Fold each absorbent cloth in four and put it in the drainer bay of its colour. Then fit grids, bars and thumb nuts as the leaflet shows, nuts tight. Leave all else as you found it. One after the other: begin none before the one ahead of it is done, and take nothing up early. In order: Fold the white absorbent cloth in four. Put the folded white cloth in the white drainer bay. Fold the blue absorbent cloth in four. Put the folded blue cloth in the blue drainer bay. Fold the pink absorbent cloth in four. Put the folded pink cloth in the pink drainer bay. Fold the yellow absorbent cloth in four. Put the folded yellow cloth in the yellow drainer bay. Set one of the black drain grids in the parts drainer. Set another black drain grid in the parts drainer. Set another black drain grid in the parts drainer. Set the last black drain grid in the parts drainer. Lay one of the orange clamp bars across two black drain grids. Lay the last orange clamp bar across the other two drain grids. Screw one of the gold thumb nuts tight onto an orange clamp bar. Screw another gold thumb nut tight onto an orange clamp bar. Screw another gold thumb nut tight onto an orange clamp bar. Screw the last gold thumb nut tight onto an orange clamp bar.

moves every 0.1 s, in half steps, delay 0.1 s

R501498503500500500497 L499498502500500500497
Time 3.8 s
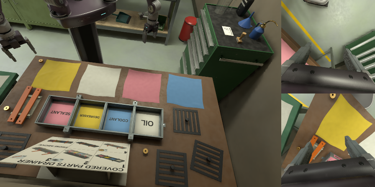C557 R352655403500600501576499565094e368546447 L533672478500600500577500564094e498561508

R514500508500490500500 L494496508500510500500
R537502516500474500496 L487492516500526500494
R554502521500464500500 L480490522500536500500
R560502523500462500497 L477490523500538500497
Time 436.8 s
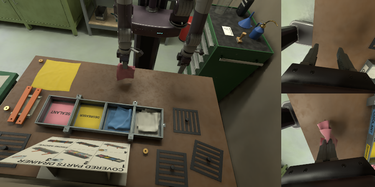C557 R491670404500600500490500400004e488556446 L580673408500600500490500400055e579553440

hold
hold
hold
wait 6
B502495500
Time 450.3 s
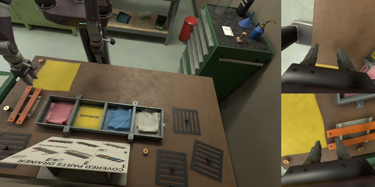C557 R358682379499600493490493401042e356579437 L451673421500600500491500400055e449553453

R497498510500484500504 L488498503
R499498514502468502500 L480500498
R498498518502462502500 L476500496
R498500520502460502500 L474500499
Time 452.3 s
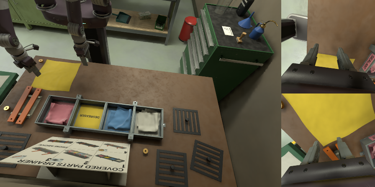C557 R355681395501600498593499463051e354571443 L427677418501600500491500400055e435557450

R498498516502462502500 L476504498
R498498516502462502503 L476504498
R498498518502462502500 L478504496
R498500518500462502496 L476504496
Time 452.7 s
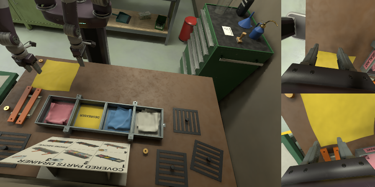C557 R354682398501600500600499490054e354570444 L422678417500600500491500400055e432558449

R498500516500462500500 L476506498
R498502516500464500500 L476506498
R498504516500464500500 L478506496
R498504516500464500500 L478508496
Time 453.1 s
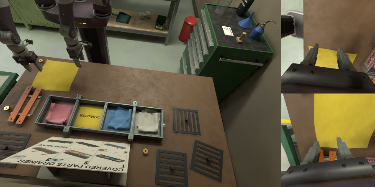C557 R354682402500600500598500518050e353569445 L417679416501600500491500400055e428560448

R498504516500464500500 L478508498
R498504516500462500504 L478508498
R498506516500462502500 L476508496
R498506516500464502500 L478510496
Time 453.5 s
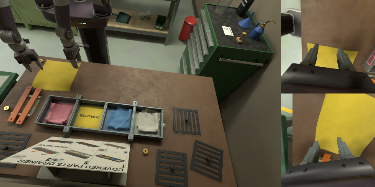C557 R353683405501600500590499544054e353569446 L412681415501600500491500400055e425563447

R500508516500464500500 L477510494
R500508516500464500500 L478510496
R498508516500464500500 L476510496
R497508514500462500503 L476512496
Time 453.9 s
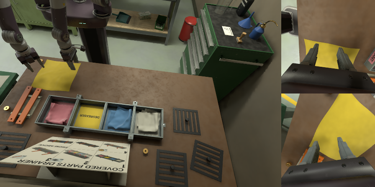C557 R352685408500600500575500566054e353569446 L407684413500600500491500400055e422566445

R497510514500462500500 L478512496
R499510514500464502496 L479512496
R499510514500464502500 L478512496
R500510516500464500500 L477512494
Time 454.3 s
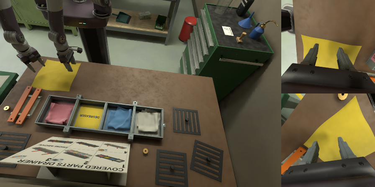C557 R352688410500600500554500584053e353570446 L402687412501600500491500400055e418569444

R498510516500462500500 L477512494
R497510514500462500500 L477514494
R499510514500464500500 L478512496
R499512514500466500504 L479512496
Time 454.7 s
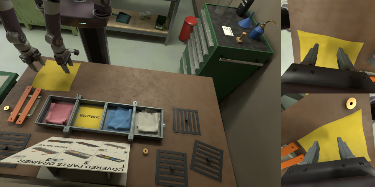C557 R351690413500600501529499596053e352571446 L397690411501600500491500400055e415573443

R499506510500478500500 L488508497
L496502500
hold
R502498502
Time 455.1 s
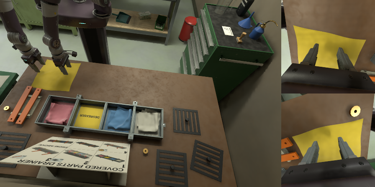C557 R351692414500600501516499599057e352571446 L395692410500600500491500400055e414574442

L502498502500502500500
hold
R500498502500500500503
hold
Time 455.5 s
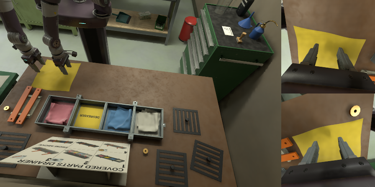C557 R351692414500600501517499599057e352572446 L395691410500600500490500400055e414574442

R502498502500500500496
hold
hold
R502498502
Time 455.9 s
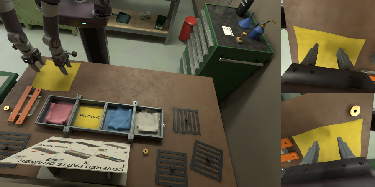C557 R351692414500600501517499599054e352572446 L395691410500600500490500400055e414574442

R504498502 L502498502
hold
hold
hold
R500514500500498500500 L502514498
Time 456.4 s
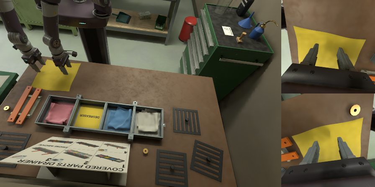C557 R351692414500600501517499599054e352572446 L395691410500600500490500400055e414574442

R498530498500496500500 L502530496
R498534496498494500500 L502536496
R498530496498494502500 L502532496
R498526498500494502500 L502526498
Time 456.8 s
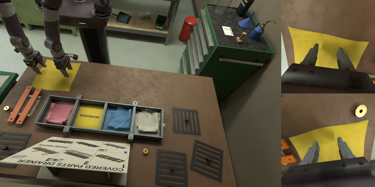C557 R351698413500600501513499599054e352577443 L395698409501600500490500400055e413580440

R500522500500494500500 L502522500
R500516500 L502516500
R500514502498498500500 L502514502
R502510502 L500512502
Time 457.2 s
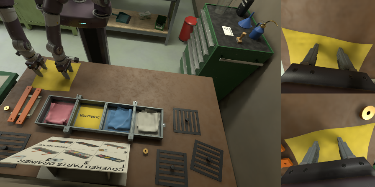C557 R351702413500600501510499599054e352581441 L396703409500600500490500400055e412583438

R502508502 L500510502
hold
hold
hold
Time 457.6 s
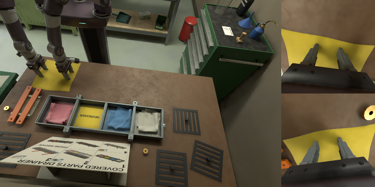C557 R351704413500600500510500600054e352582441 L395704409500600500490500400054e412584438

hold
R500500502500500500493 L502502502500500500492
hold
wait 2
R500502502500500500493 L500502502500500500493
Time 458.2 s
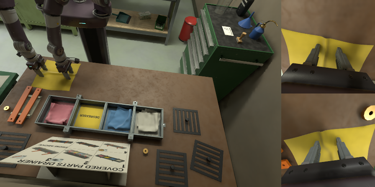C557 R351704413500600501510499599047e352582441 L395704409500600500490500400047e412584438

hold
hold
R500502502500500500493 L502502502500500500493
hold
